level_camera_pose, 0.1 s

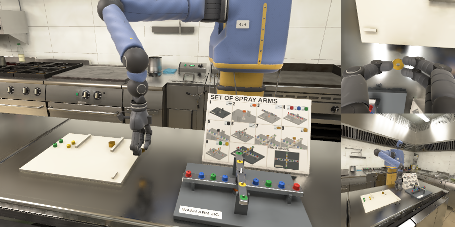R -120 484 847, 0 100 0, 21 0 98, 18, tips 0 -23 159, 15 18 160, -15 17 160. Base. Camera 565, 0 36 93, 100 0 0
R470621462500600500521500598018t500500500i500500500m500500500 B500500500

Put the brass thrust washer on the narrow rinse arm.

R482619456500600500521500598003t500503499i500497499m500497499
